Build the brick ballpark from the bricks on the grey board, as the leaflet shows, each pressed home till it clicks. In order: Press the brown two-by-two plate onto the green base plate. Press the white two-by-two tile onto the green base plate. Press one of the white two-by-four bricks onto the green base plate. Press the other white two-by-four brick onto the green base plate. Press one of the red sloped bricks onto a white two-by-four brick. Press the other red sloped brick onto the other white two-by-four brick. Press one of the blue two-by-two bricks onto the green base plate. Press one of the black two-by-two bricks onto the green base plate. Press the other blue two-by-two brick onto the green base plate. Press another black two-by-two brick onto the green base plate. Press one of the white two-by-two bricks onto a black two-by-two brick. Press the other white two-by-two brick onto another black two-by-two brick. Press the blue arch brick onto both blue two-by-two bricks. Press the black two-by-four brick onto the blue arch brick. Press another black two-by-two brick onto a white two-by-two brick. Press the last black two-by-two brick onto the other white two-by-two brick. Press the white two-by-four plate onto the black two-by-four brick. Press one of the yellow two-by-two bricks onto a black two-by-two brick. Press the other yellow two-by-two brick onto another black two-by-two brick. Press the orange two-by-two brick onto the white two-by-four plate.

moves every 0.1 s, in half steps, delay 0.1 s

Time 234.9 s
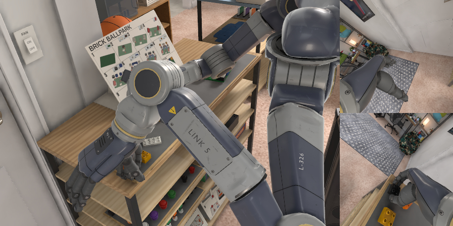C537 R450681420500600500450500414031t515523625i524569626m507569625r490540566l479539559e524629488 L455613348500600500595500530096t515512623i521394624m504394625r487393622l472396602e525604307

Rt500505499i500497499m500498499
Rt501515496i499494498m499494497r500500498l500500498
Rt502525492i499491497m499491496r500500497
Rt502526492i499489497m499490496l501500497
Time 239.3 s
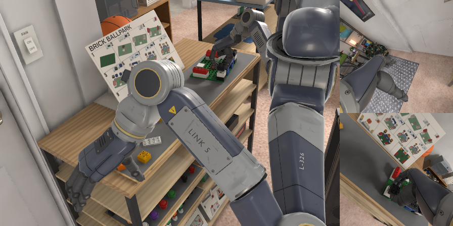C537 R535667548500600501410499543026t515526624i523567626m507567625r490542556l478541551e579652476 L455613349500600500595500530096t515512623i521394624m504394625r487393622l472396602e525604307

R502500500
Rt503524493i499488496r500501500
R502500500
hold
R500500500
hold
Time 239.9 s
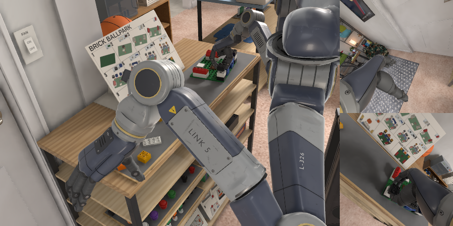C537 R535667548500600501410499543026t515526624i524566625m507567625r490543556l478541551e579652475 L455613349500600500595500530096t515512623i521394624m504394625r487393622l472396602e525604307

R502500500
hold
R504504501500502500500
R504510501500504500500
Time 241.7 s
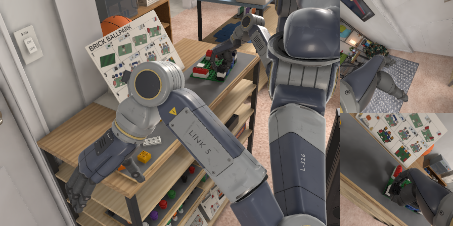C537 R535671548499600502411499545026t515525624i524566625m507566624r490543556l478541551e578652472 L455614348499600500595500531096t515512623i521394624m504394625r487393622l472396602e525604307

R502506500
R502494500
hold
R502496502
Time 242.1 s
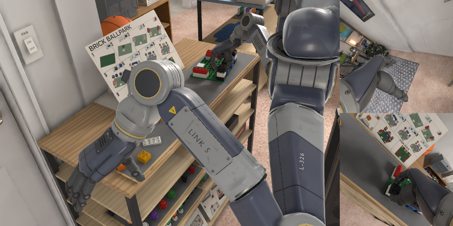C537 R535670548500600501411500545026t515525624i524566625m507567625r490543556l478541551e578652473 L455613349500600500595500530096t515512623i521394624m504394625r487393622l472396602e525604307

R502496500
hold
hold
hold
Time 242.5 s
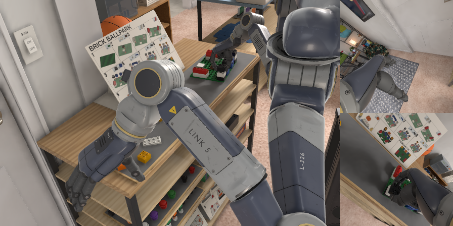C537 R535670548500600501411499545026t515525624i524566625m507567625r490543556l478541551e578652473 L455613348499600500595500530096t515512623i521394624m504394625r487393622l472396602e525604307

R500500502500498500500
R502502502
R502504500
R502506500
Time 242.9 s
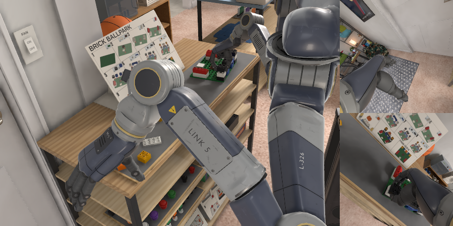C537 R535670548500600501410500544026t515525624i524566625m507567625r490543556l478541551e578652474 L455613349500600500595500530096t515512623i521394624m504394625r487393622l472396602e525604307

R502506500
R502506500
hold
hold
R502502500498500500500t501519495i499491498m499491497
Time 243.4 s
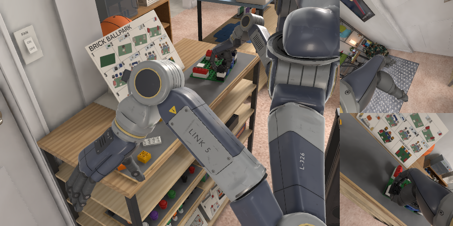C537 R535671548500600501410499544026t515525624i524566625m507567625r490543556l478541551e578652473 L455613348499600500595500530096t515512623i521394624m504394625r487393622l472396602e525604307

R502498502t500506499i500497499m500497499
R502498502498500498500t500499500i500501500m500501500
Rt500498500i500502500m500502500
Rt500497500i500503500m500503500
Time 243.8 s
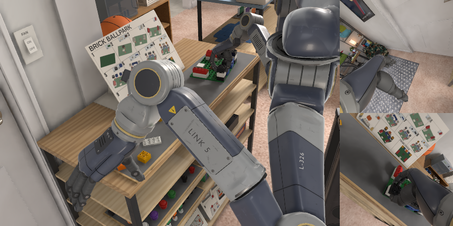C537 R535670548500600500410500544030t515523625i524568625m507568625r490543556l478541551e579652474 L455613349500600500595500530096t515512623i521394624m504394625r487393622l472396602e525604307

Rt500496500i500504500m500504500
R502498500t500496500i500505500m500505500r500500503l500500503
R502494500r500499504l500499503
R504474499t500499500r500498507l501498506
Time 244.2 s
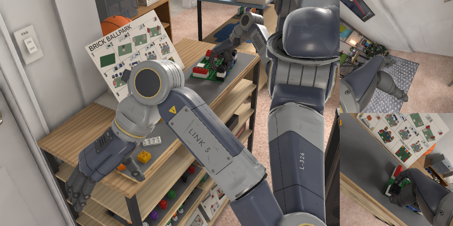C537 R535670548500600500410501544039t515519625i524573625m507573625r490542558l478541552e579652474 L455613349499600500595500530096t515512623i521394624m504394625r487393622l472396602e525604307

R504458501r500499504l500499503
R504468501r500501503l500500503
Rr500500502l500500502
Rr500500502
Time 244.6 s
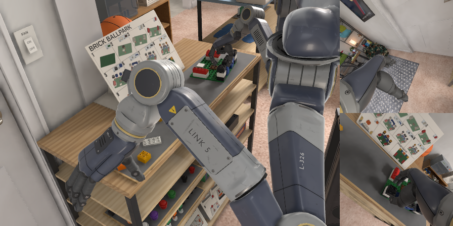C537 R535664548500600500410500544040t515519624i524574625m507574625r490542563l478540557e579652478 L455613349499600500595500530096t515512623i521394624m504394625r487393622l472396602e525604307

hold
Rt500505500i500496500m499496500r500499502l501499501
R502494502t500506500
R502490502i500496500m500496500
Rt500505500i500496500m500496500
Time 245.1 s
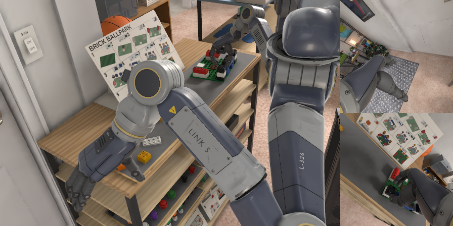C537 R535663548500600500410500544032t515523625i524570625m506570625r490540566l479539559e579652478 L455613349500600500595500530096t515512623i521394624m504394625r487393622l472396602e525604307

Rt500504500i500496500m500496500
R502502500t500504500i500496500m500496500
Rt500505500i500496500m500496500
Rt500505500i500496500m500496500
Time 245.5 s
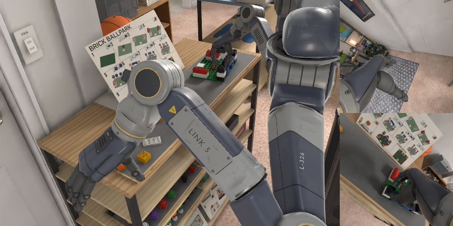C537 R535663548500600500410500544023t515528625i524566625m506566625r490540566l479539559e579652479 L455613349500600500595500530096t515512623i521394624m504394625r487393622l472396602e525604307

Rt500504500i500496500m500496500
R502502500t500505500i500496500m500496500
Rt499505500i500495500m500496500
Rt499505500i500495500m500495500
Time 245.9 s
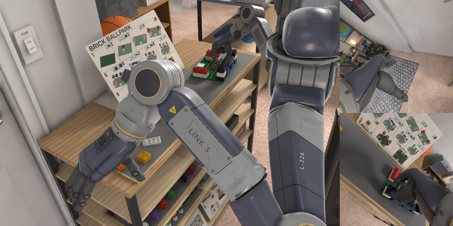C537 R535663548500600500410501544012t515534625i524561625m506561625r490540566l479539559e579652478 L455613349500600500595500530096t515512623i521394624m504394625r487393622l472396602e525604307

Rt500505500i500495500m500495500
R502502502t500505500i500495500m500495500
Rt500505500i500495500m500495500
Ri500495500m500495500
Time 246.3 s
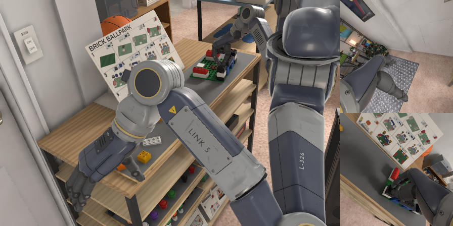C537 R535663548500600500410501544000t515540625i524554626m506555625r490540566l479539559e579652478 L455613349500600500595500530096t515512623i521394624m504394625r487393622l472396602e525604307

R502502500t501512496i499495498m500496498r500500499
R502506500t503527487i497488494m499489493r500500497l500501498
R502510500t504532483i496485492m499486491l501500497
R502512502t503522490i497490496m499490495r500500497l501501497
